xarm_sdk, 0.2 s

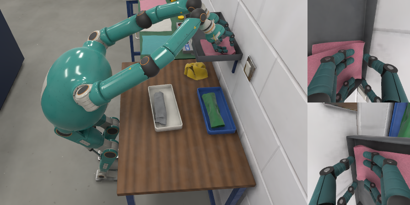R 760 -64 360, 71 4 -70, -70 0 -71, 20, tips 0 -19 145, 12 18 146, -12 18 147. L 761 35 357, 71 -5 -71, 71 -1 71, 21, tips 0 19 145, 12 -18 147, -12 -18 146. Base. Camera 344 -1033 1045, 4 68 -74, 100 -6 -1
right.set_servo_cartesian([760.5, -63.5, 359.8, -134.4, 1.5, -88.2])
right.set_gripper_position(138)
right.move_thumb(0.0, -19.4, 145.3)
right.move_index(11.5, 18.1, 146.4)
right.move_middle(-11.5, 18.1, 146.5)
left.set_servo_cartesian([761.0, 34.9, 357.0, 135.0, 1.6, 87.4])
left.set_gripper_position(139)
left.move_thumb(0.0, 19.4, 145.4)
left.move_index(11.5, -18.2, 146.6)
left.move_middle(-11.5, -18.4, 146.5)
base.move(0.0, 0.0, 0.0)

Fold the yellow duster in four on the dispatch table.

right.set_servo_cartesian([762.6, -63.9, 359.8, -133.6, 1.4, -88.2])
right.set_gripper_position(144)
right.move_thumb(0.0, -19.9, 145.2)
right.move_index(11.5, 18.8, 146.2)
right.move_middle(-11.5, 18.6, 146.5)
left.set_servo_cartesian([763.1, 34.8, 357.5, 134.0, 1.7, 87.4])
left.set_gripper_position(143)
left.move_thumb(0.0, 20.1, 145.2)
left.move_index(11.5, -18.5, 146.5)
left.move_middle(-11.5, -18.7, 146.4)
base.move(-0.1, 0.0, 0.0)
